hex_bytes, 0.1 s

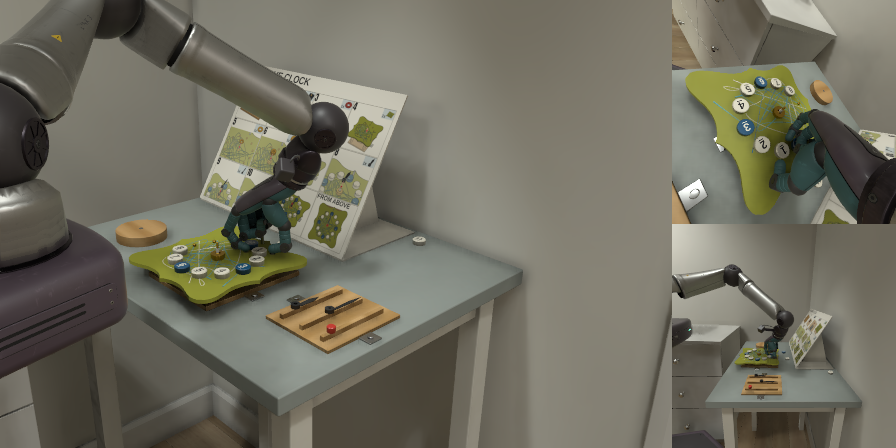R -116 474 1058, 6 100 -3, -96 6 27, 20, tips 17 22 107, 17 70 108, 6 44 67, -10 41 59, -22 40 53. Base. Camera 507, 1 37 93, 100 -2 0

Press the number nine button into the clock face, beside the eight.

800800800800800800CD280080080080080080080080D810800800800800800800800800800
